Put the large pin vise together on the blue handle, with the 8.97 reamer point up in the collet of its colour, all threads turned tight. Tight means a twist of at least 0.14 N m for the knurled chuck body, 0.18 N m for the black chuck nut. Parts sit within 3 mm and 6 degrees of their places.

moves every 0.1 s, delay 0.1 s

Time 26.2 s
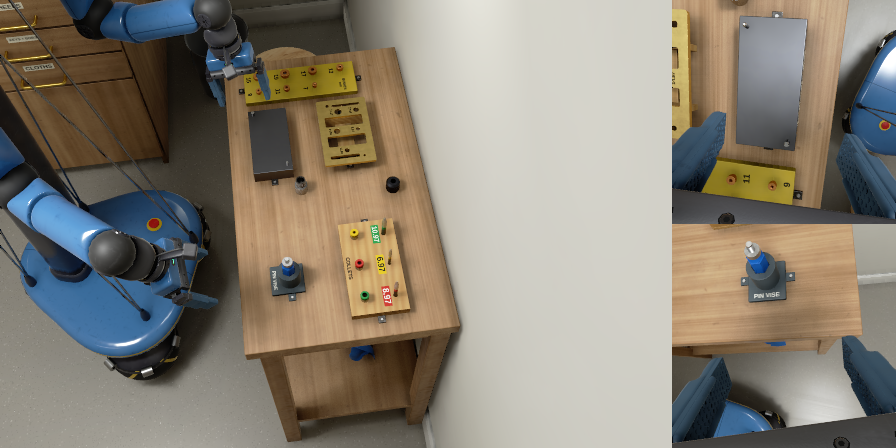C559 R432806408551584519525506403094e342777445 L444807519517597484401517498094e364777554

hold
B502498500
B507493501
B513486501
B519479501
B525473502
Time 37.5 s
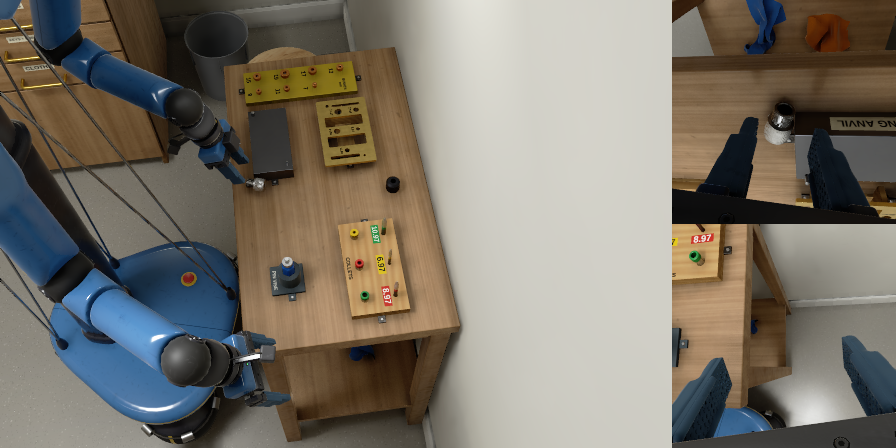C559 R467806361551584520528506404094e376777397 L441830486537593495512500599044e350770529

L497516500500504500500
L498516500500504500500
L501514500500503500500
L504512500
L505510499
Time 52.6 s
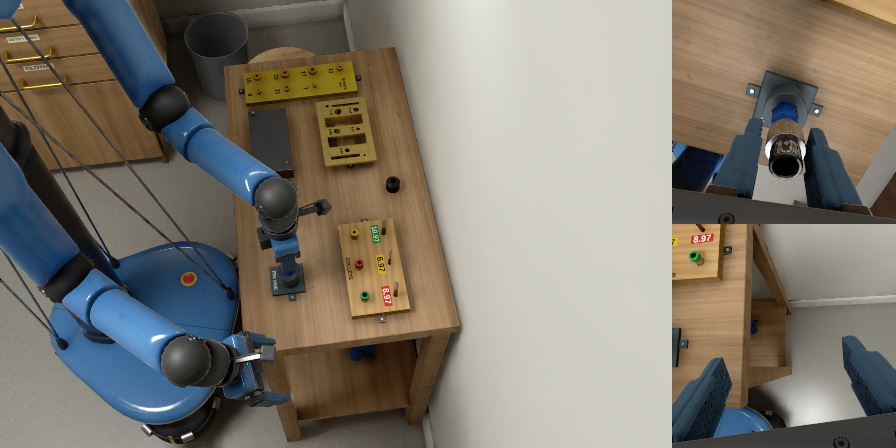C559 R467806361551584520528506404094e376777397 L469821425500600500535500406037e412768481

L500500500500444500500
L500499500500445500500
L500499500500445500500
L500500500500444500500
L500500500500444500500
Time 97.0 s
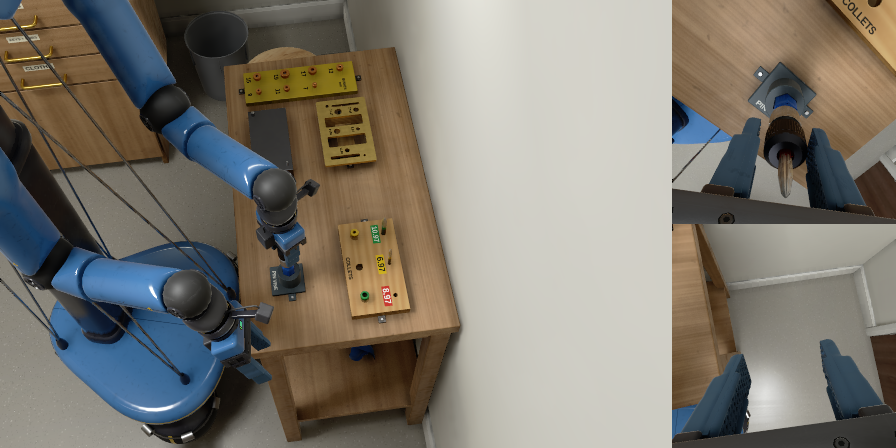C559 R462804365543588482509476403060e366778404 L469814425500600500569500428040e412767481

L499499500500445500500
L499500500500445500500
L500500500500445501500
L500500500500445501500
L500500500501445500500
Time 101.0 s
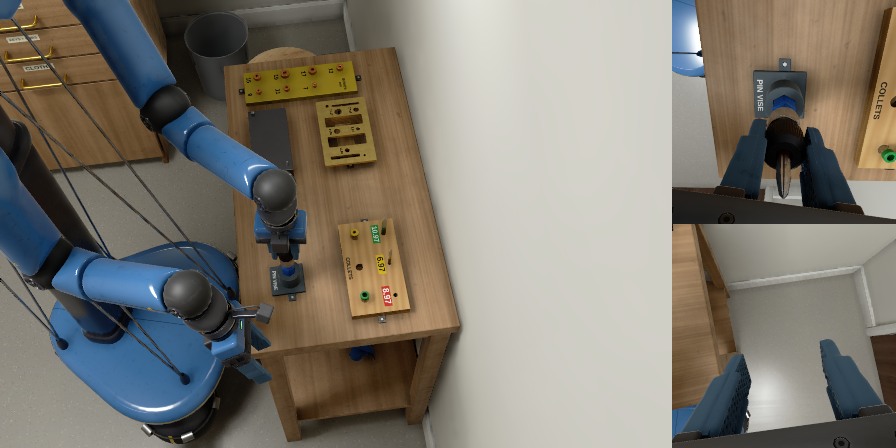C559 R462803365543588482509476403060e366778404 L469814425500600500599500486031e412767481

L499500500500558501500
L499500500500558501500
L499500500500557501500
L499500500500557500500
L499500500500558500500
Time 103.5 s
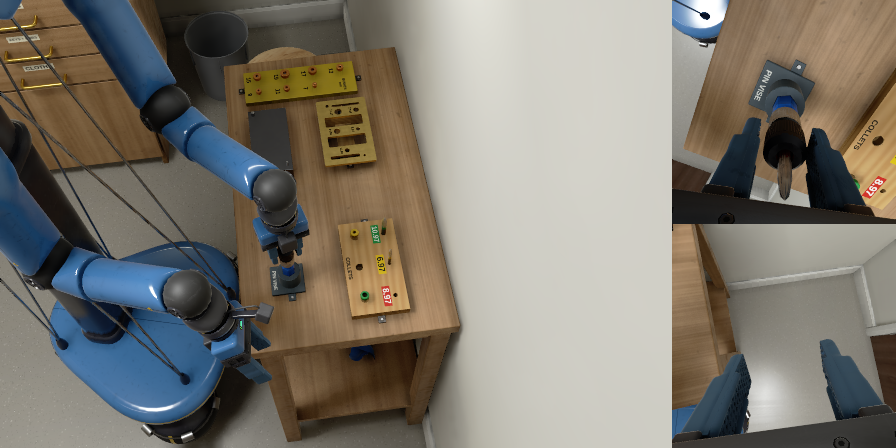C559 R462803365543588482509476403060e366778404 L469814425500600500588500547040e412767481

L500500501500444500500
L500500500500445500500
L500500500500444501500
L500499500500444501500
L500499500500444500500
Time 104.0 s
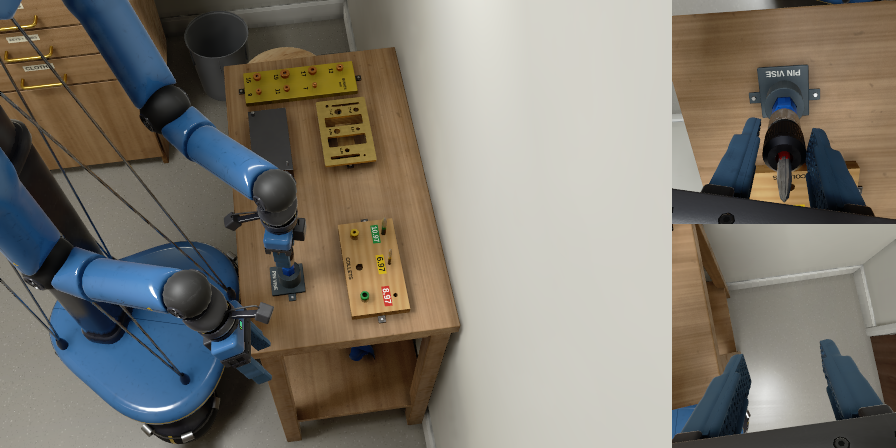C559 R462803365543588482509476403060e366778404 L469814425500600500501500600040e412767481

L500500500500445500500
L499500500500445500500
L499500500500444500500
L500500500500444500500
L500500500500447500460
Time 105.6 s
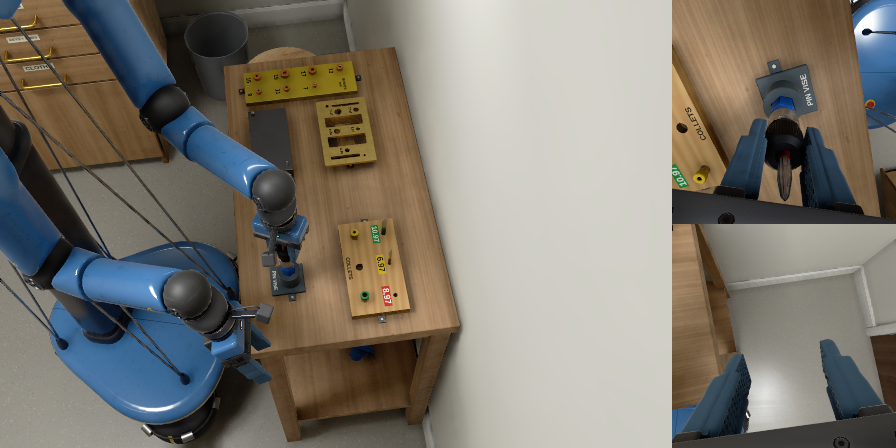C559 R462804364543588482509476403060e366778404 L469814425500600500410501544031e412767481

L500500500500557500500
L500500500500558500500
L500500500500557500500
L500500500500557500500
L500500500500557500500
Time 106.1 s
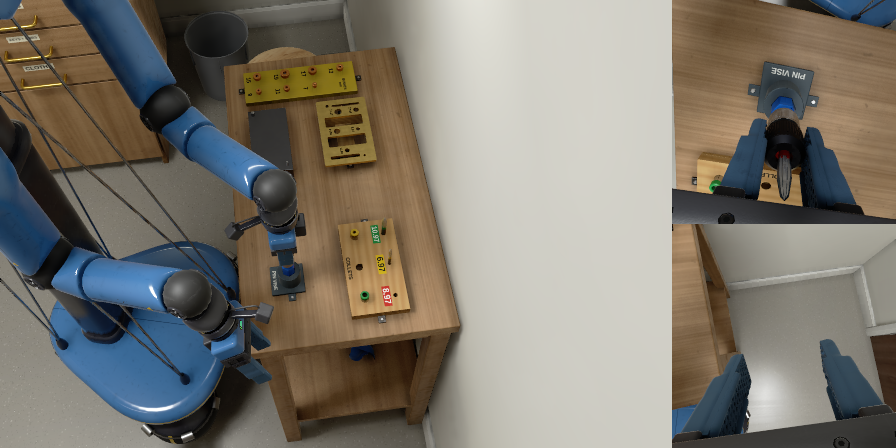C559 R462803365543588482509476403060e366778404 L469814425500600500498500600031e412767481

L500500500499558500500
L500500500499558500500
L499500499499557500500
L499500499500557500500
L499500499500557500500
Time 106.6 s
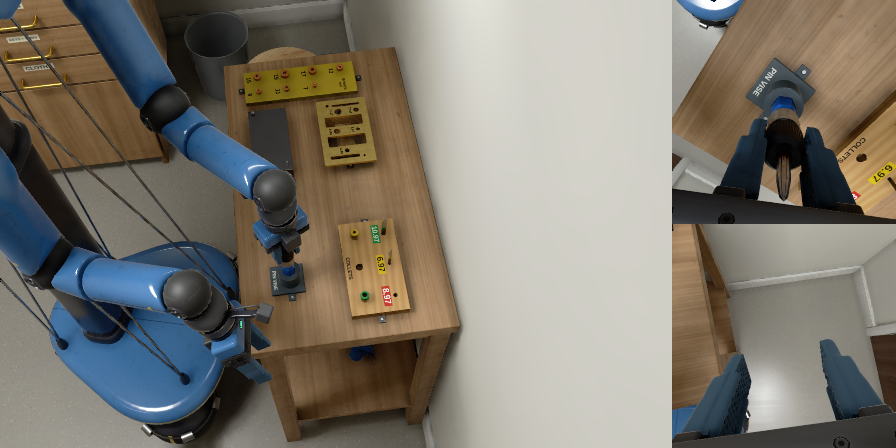C559 R462803365543588482509476403060e366778404 L469814425500600500588499548031e412767481

L499500499499558501500
L499500499499558501500
L499500500499557500500
L499500500500557500500
L499500499500558501500
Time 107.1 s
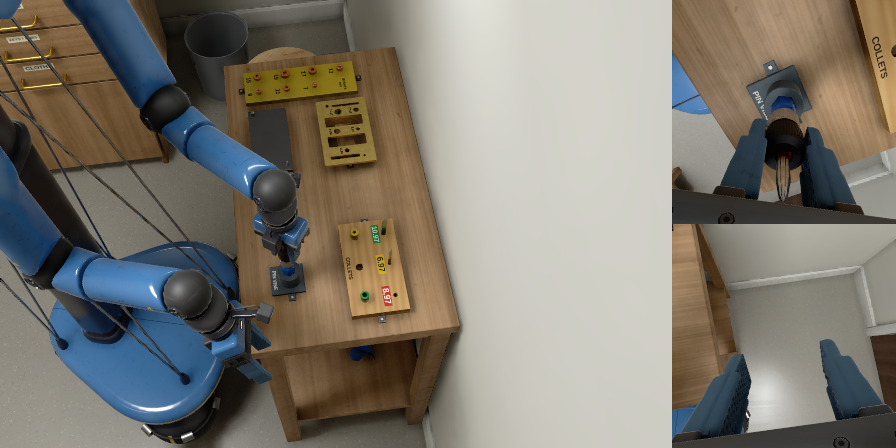C559 R462803365543588482509476403060e366778404 L469814425501600500583499444031e412767481

L499500499500558501500
L499500500499557500500
L499500500500557500500
L499500500500557500500
L499500500500553500510
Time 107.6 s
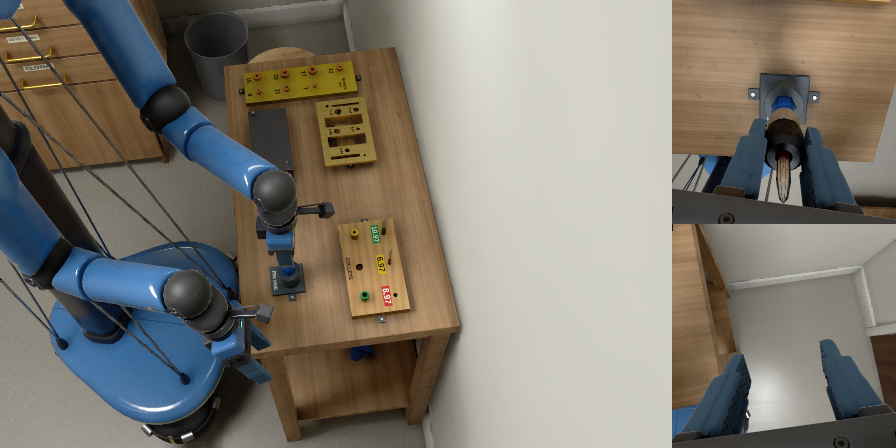C559 R462803365543588482509476403060e366778404 L469814425501600500488500401031e412767481

L499500500500533500509
L499500500500512501500
L499500500
L500500500500496500500
L500500500500476500500
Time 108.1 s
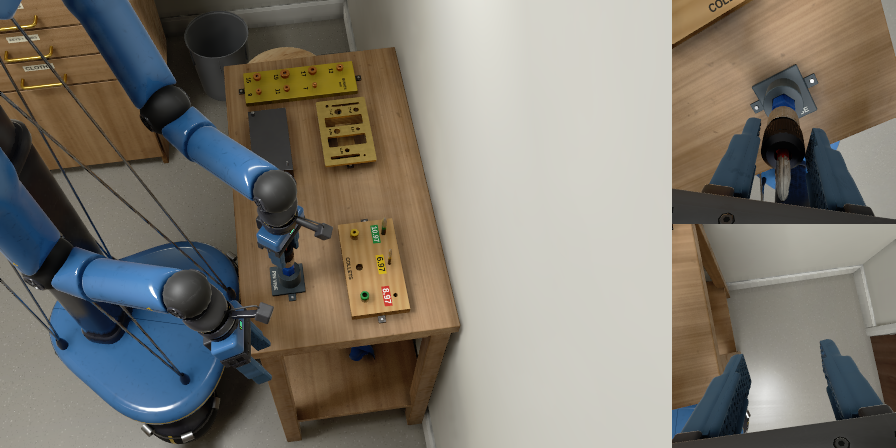C559 R462803365543588482509476403060e366778404 L468814425500600500450500414040e412767480

L500500500500455500500
L500499500500446500500
L500499500500445500500
L500500500500444500500
L500500500500444500500
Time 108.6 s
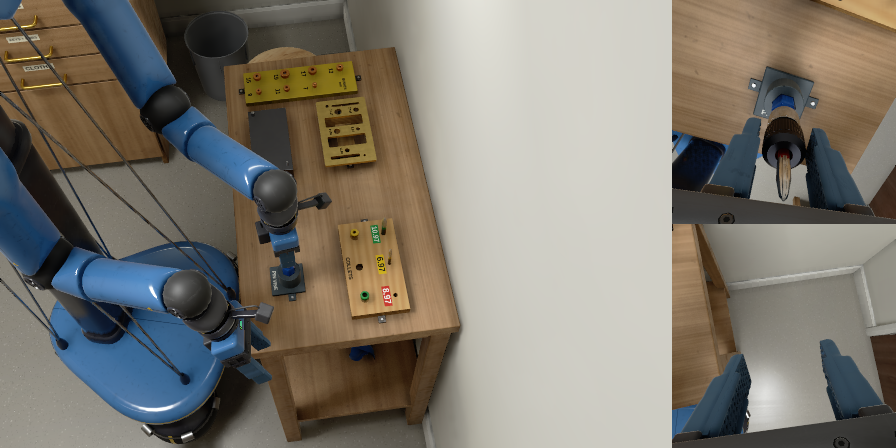C559 R462803365543588482509476403060e366778404 L469814425500600500535500406040e412767481

L499500500500445500500
L500500500500445500500
L500500500500444500500
L500499501500444500500
L500499500500445501500
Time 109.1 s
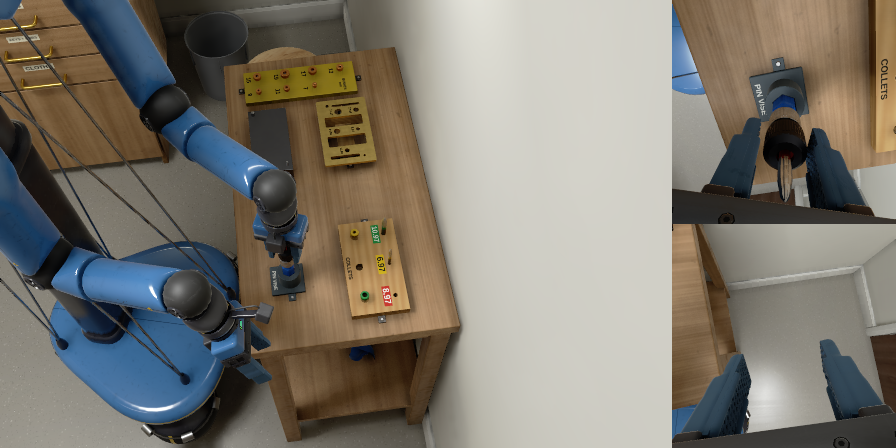C559 R462803365543588482509476403060e366778404 L469814425500600500599500485040e412767481

L500500500500445501500
L500500500501445500500
L499500500501444500500
L499499500500444500500
L500500500500444500500
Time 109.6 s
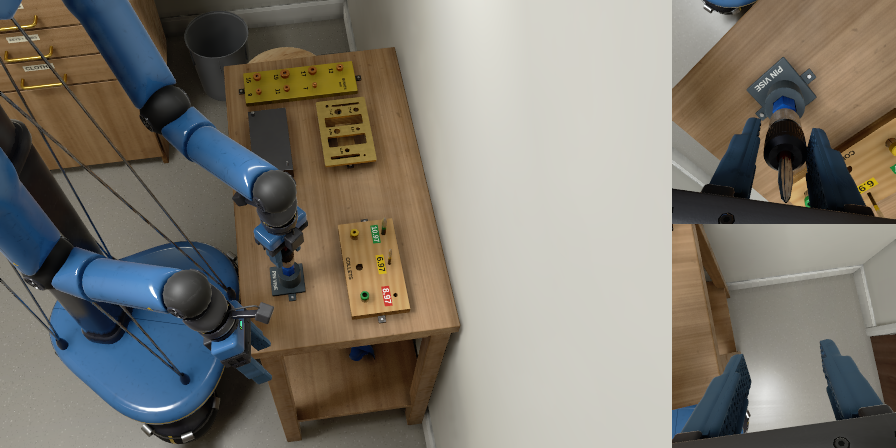C559 R462803365543588482509476403060e366778404 L468814425500600500561500579040e412767481

L500500500500444500500
L500499500500445500500
L500500501500445500500
L500500500500444500500
L500500500500444500500
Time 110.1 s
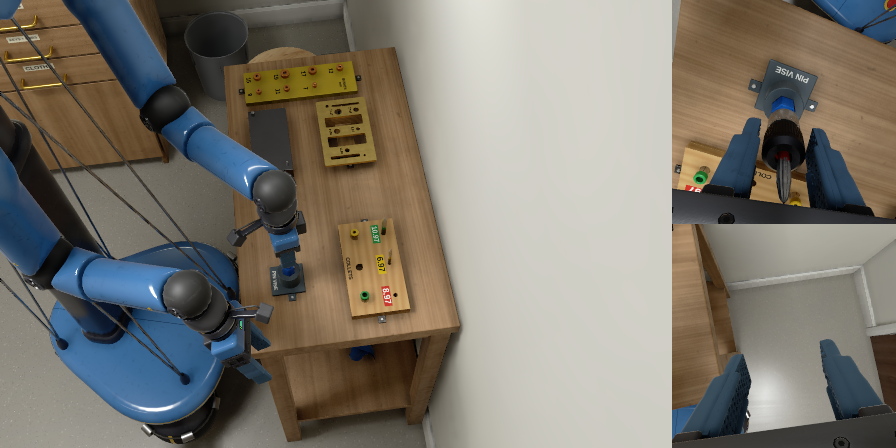C559 R462803365543588482509476403060e366778404 L469814425500600500461500592040e412767481

L500499500500447500460
L500499500500460500500
L500500500500475500500
L500500500500489500500
L500500500500497500500
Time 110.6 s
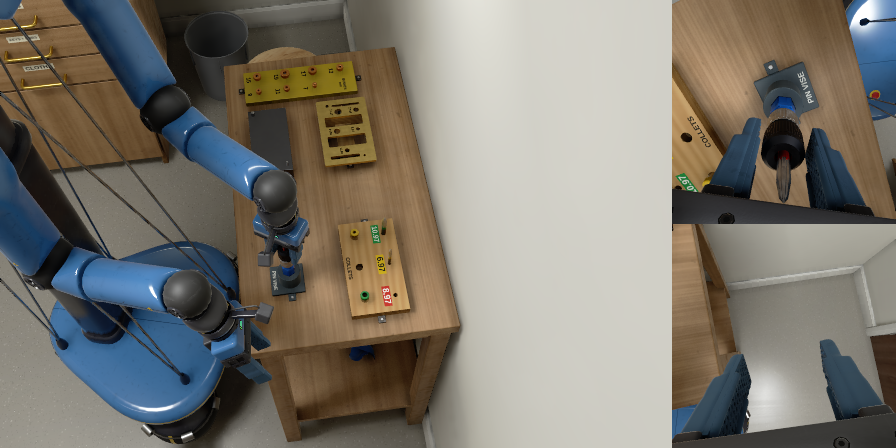C559 R462803365543588482509476403060e366778404 L469814425500600500409500542036e412767481

hold
hold
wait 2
L499500500500524500500
L499500500499549500500
L499500500499557500500
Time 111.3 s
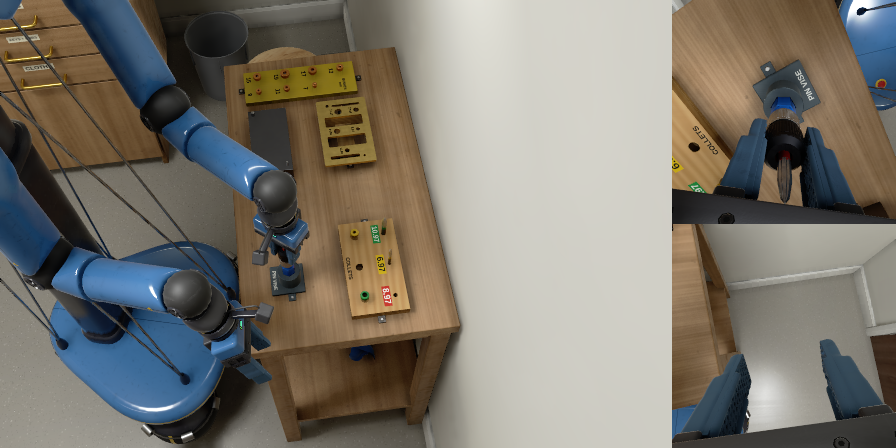C559 R462803365543588482509476403060e366778404 L469814425500600500422500563031e412767480

L500500500500557500500
L500500500500557500500
L500500500499557500500
L500500500499557500500
L500500500499558500500
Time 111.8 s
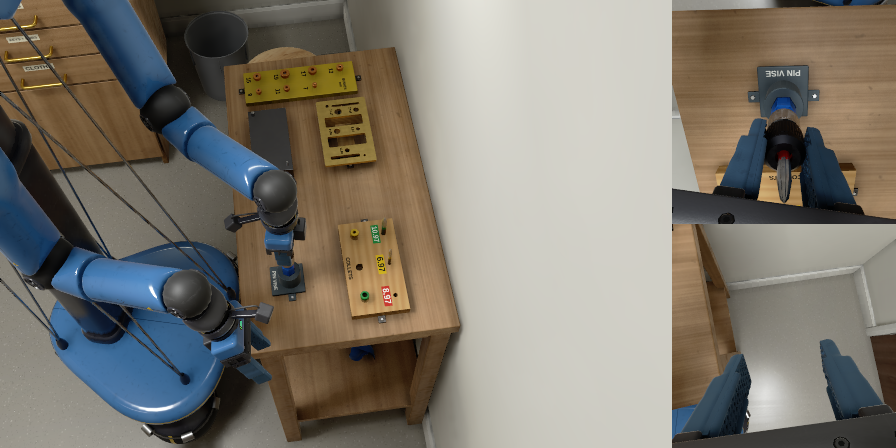C559 R462803365543588482509476403060e366778404 L469814425500600500519500598031e412767481

L499500500499558500500
L499500499499557500500
L499500499499557500500
L499500499499557500500
L499500499499557500500
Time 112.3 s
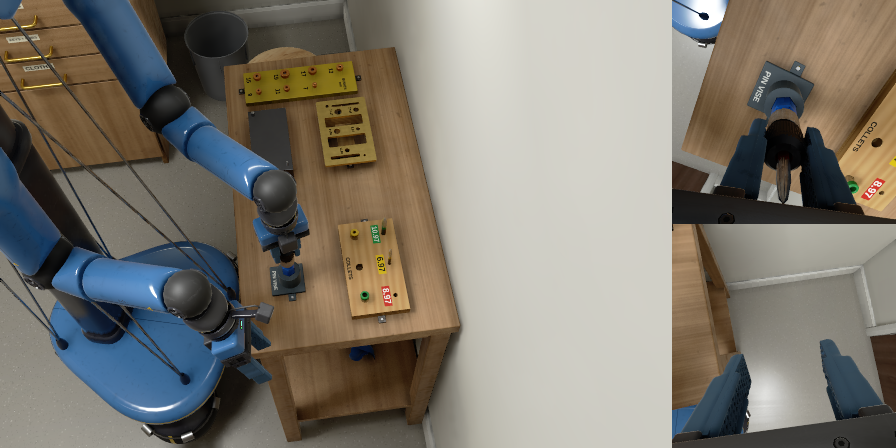C559 R462803365543588482509476403060e366778404 L469815425500600500596500528031e412767481

L499500499500558500500
L499500499500558500500
L499500500500557501500
L499500500500557500500
L499500500500558500500
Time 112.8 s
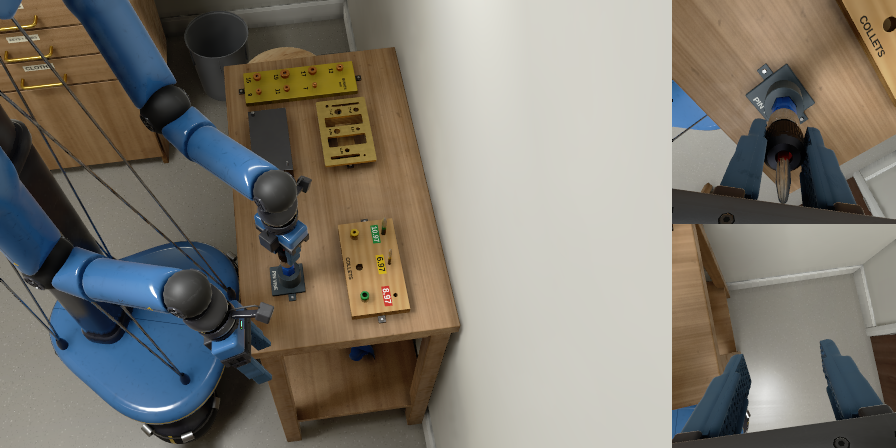C559 R462803365543588482509476403060e366778404 L469815425500600500576500435031e412767481

L499500500500558501500
L499500500500557501500
L498500500500557500500
L498500500500553500510
L499500500500533501508
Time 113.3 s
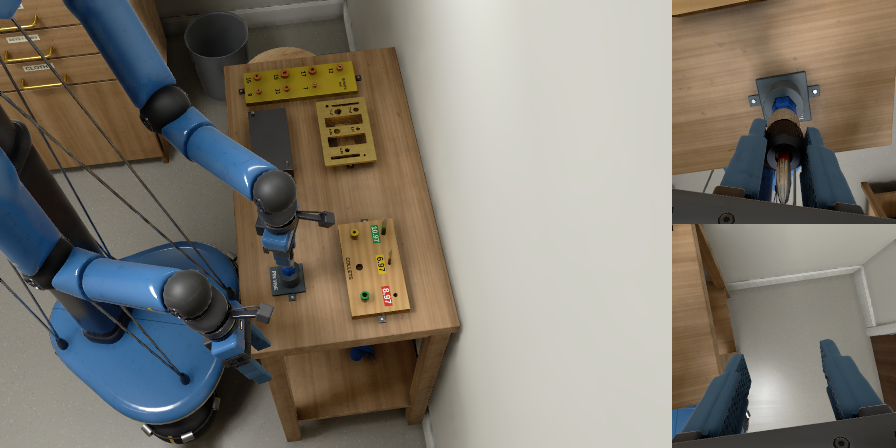C559 R462804365543588482509476403060e366778404 L469815425501600500468500405031e412767481

L499500500500512501500
hold
hold
hold
L500499500500496500500
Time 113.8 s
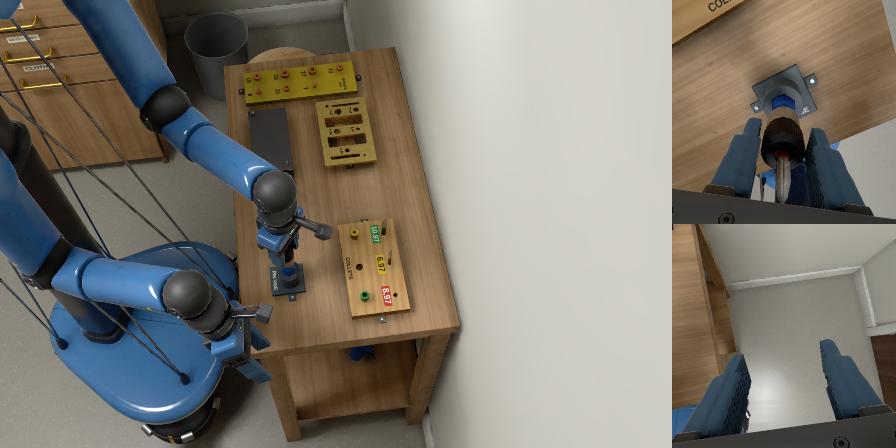C559 R462803365543588482509476403060e366778404 L468815425500600500450500414039e412767481

L500499500500477500500
L500500500500457500500
L500500500500448500500
L500500500500446500500
L500500500500446500500
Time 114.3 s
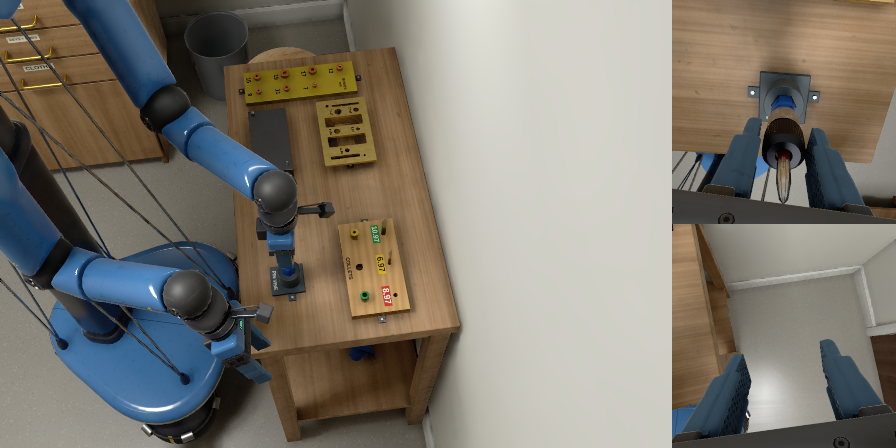C559 R462803365543588482509476403060e366778404 L469815425500600500512500401039e412767481

L500499500500446500500
L500499500500446500500
L499500500501446500500
L499500500501446500500
L500500500500446500500
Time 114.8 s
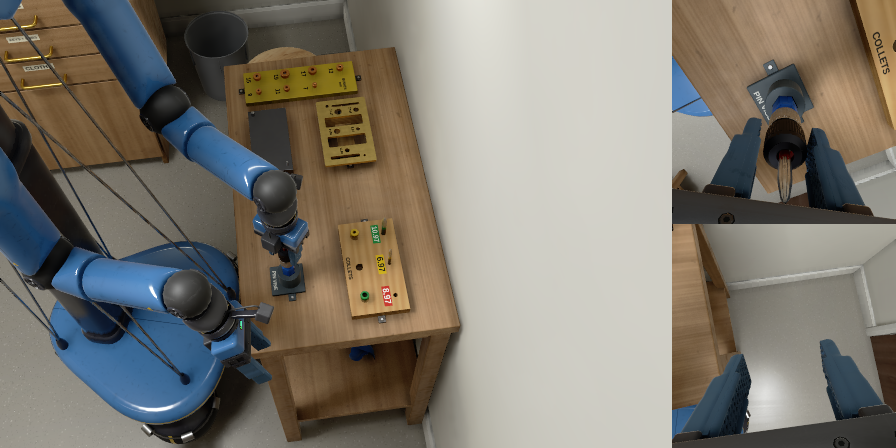C559 R462803365543588482509476403060e366778404 L469815425500600500587500450039e412767481

L500500500500446500500
L500500501500446500500
L500499500500446500500
L500499500500446500500
L500500500500446500500
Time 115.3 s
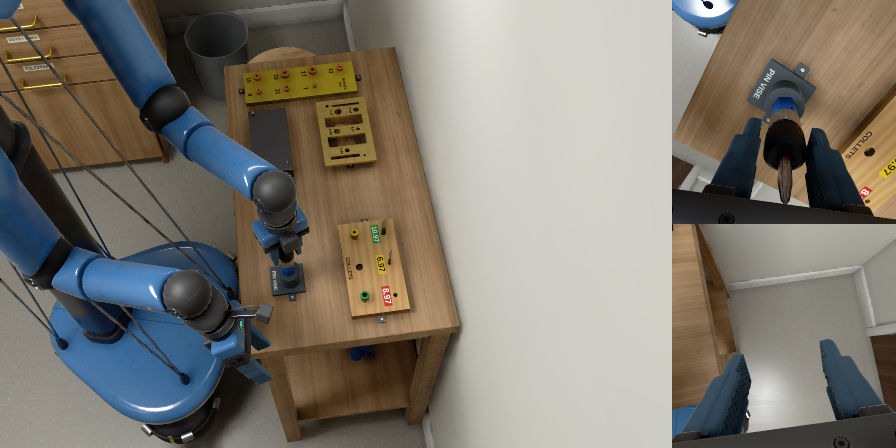C559 R462803365543588482509476403060e366778404 L469815425500600500587500549039e412767481

L500500500500446500500
L500500500500446500500
L500499500500446500500
L500500500500446500500
L500500500500446500500
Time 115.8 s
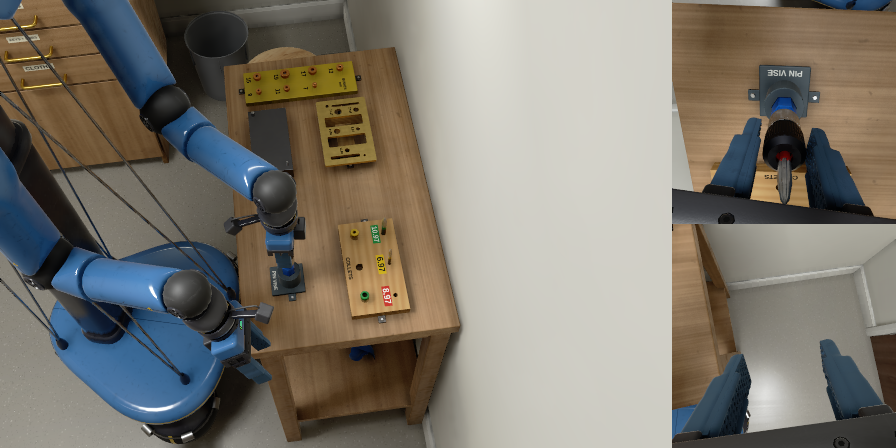C559 R462803365543588482509476403060e366778404 L469815425500600500492500600039e412767481

L499500500500446500500
L499499500500446500500
L500499500500446500500
L500500500500448500461
L500500501500461500500
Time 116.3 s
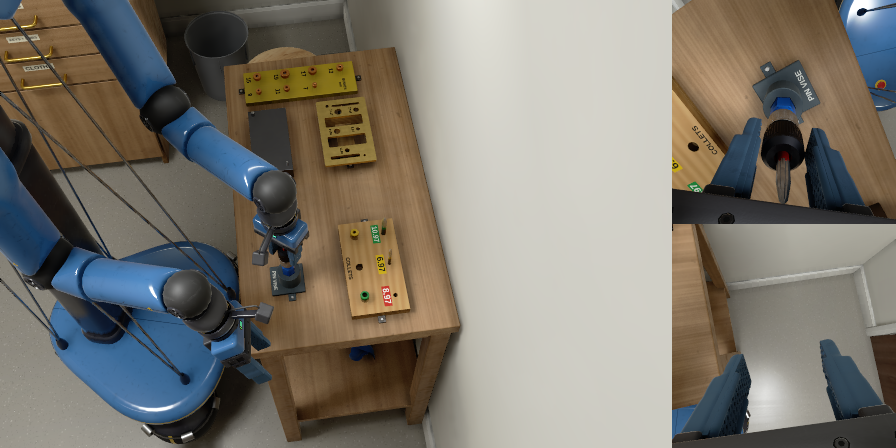C559 R462803365543588482509476403060e366778404 L469814425500600500411500545039e412767481

L500500501500476500500
L500500500500489500500
hold
hold
L499500500500500500500
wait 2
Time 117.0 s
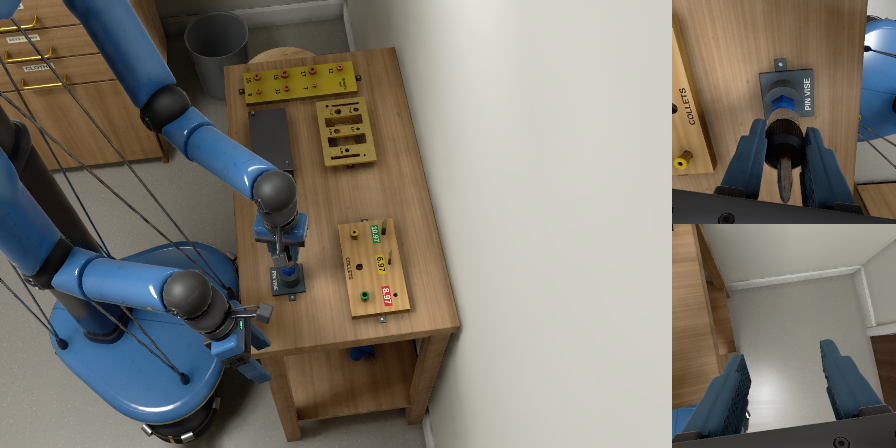C559 R462803365543588482509476403060e366778404 L469815425500600500401500514031e412767481

L500500500499524500500
L500500500499549500500
L499500500500557500500
L499500500500557500500
L499500500500557500500
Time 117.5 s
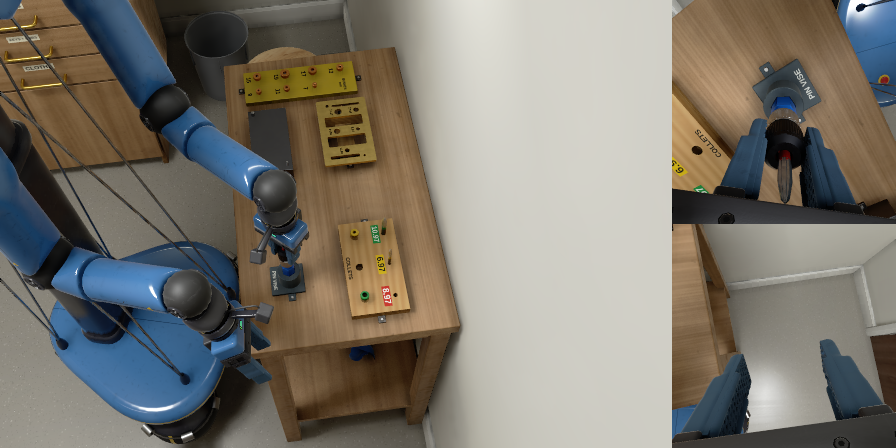C559 R462803365543588482509476403060e366778404 L469815425500600500425500566031e412767481

L499500500500557500500
L499500500500558500500
L499500500500557501500
L499500500500557501500
L499500500499557500500
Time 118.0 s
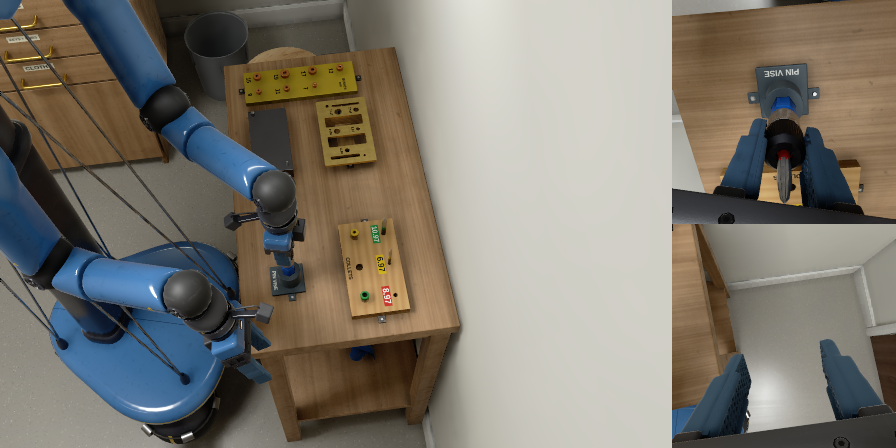C559 R462803365543588482509476403060e366778404 L469815425500600500524499597031e412767481

L499500500499557500500
L499500500500558500500
L499500500500558501500
L499500500500558501500
L499500500500557501500
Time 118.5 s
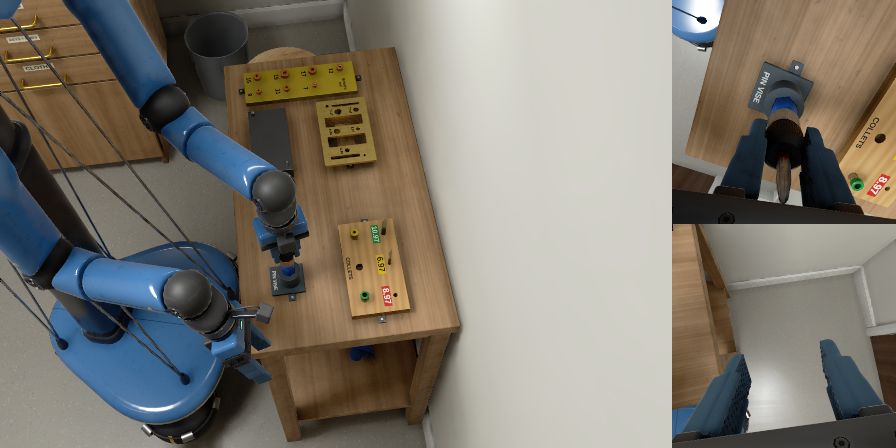C559 R462803365543588482509476403060e366778404 L469815425501600500597499523031e412767481

L499500500500557500500
L499500500499557501500
L499500500500557501500
L499500500500558500500
L499500500500558500500
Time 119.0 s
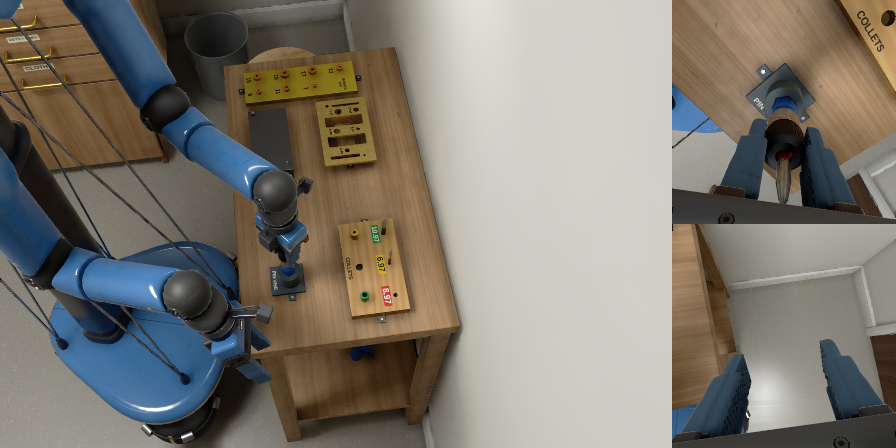C559 R462803365543588482509476403060e366778404 L469815425500600500566500425031e412767481

L499500500500558500500
L500500500500555500510
L501500500500534500508
L501500500500512500500
hold
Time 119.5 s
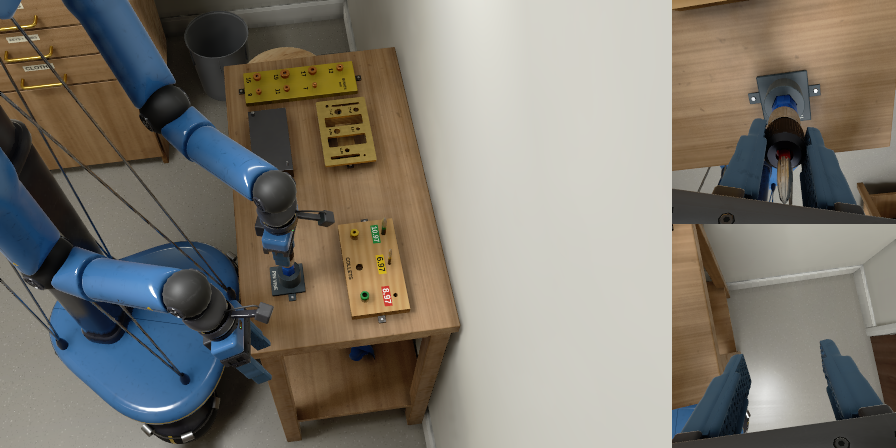C559 R462803365543588482509476403060e366778404 L468815425500600500478500402036e412767481

hold
hold
hold
hold
L500488499498500498500
L501475499496500496500
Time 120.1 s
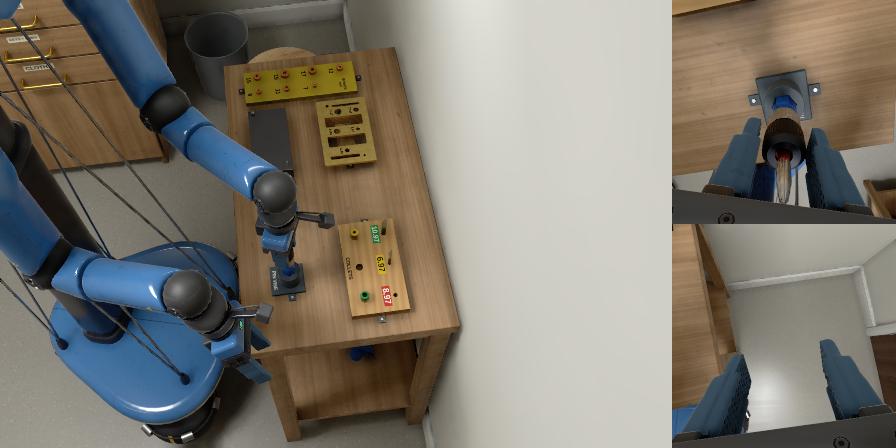C559 R462803365543588482509476403060e366778404 L469815425500600500476500403039e412767481

L501465500494500494500
L500460502493500492531
L493459512490499490500
L486464523488498488500
L480476532487497486500
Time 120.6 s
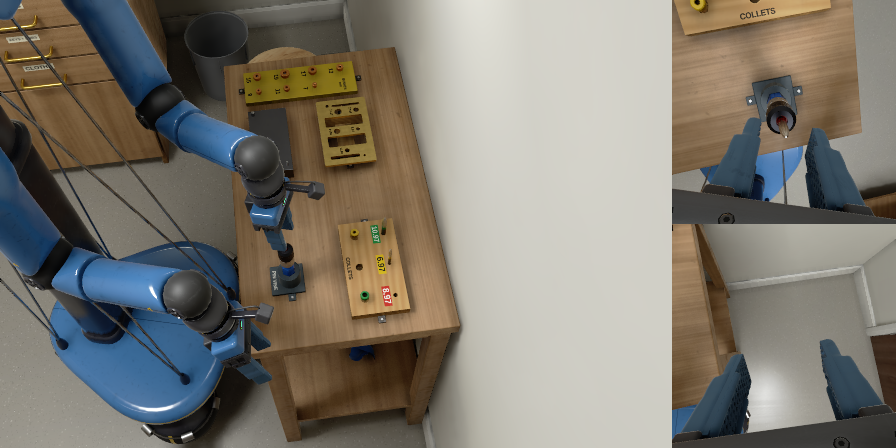C559 R462804364543588482509476403060e366778404 L468796427513598487476490403039e408770486

L477488535488497486500
L480494529491497489500
L486496519494498493500
L493499508497499496500
hold
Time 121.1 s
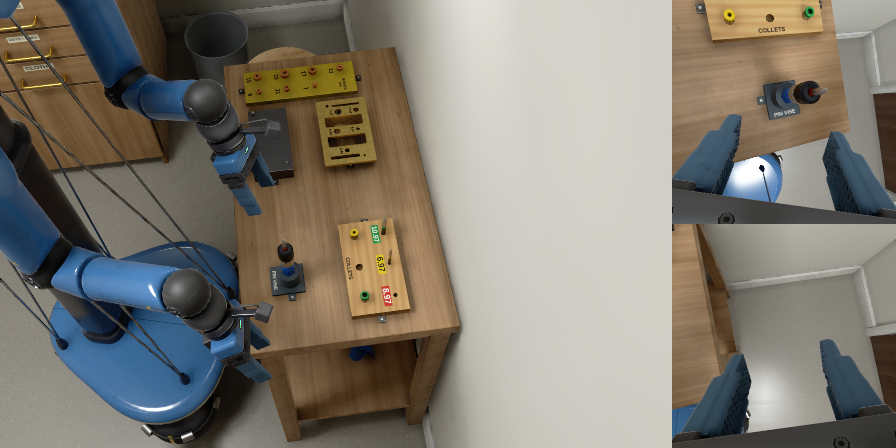C559 R461803365543588482509476403060e366778404 L458788443534589469477476406070e387777506

L501501499
L501500500
hold
hold
L499500501
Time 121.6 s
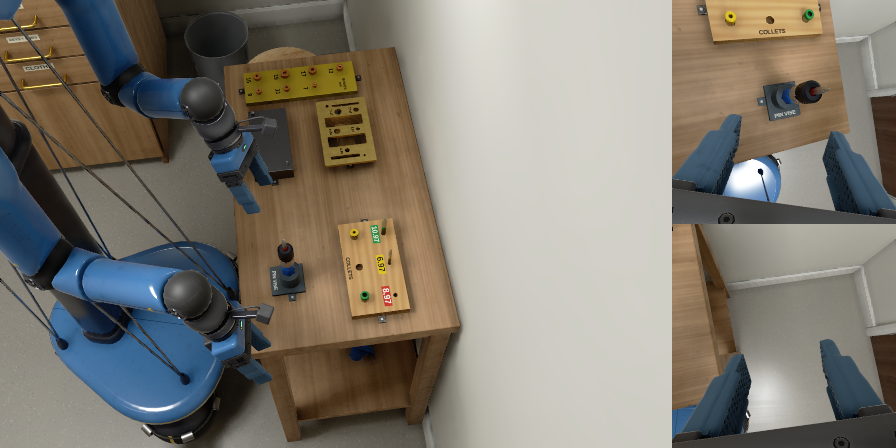C559 R462804364543588482509476403060e366778404 L458788443535588469477476406070e386778507

hold
hold
hold
hold
hold
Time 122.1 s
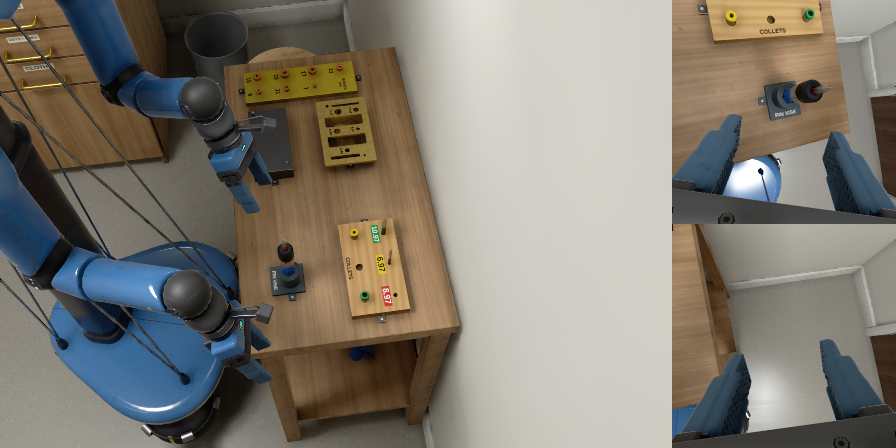C559 R462803365543588482509476403060e366778404 L458789443535588469477476406070e386778507

hold
hold
hold
hold
hold
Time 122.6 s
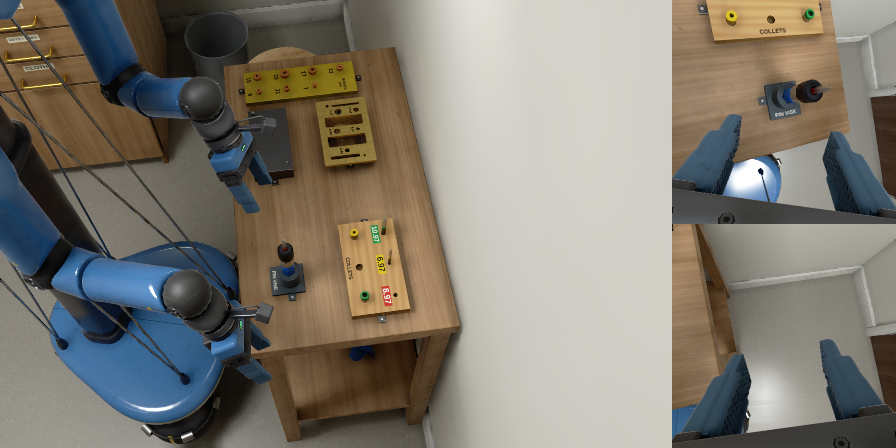C559 R462803365543588482509476403060e366778404 L458789443535588469477476406070e386778507

hold
hold
hold
hold
hold
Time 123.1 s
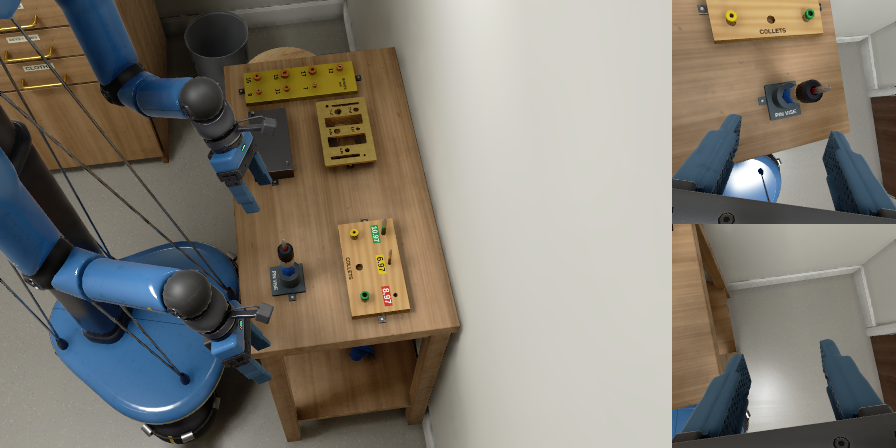C559 R462803365543588482509476403060e366778404 L458789443535588469477476406070e386778507

done
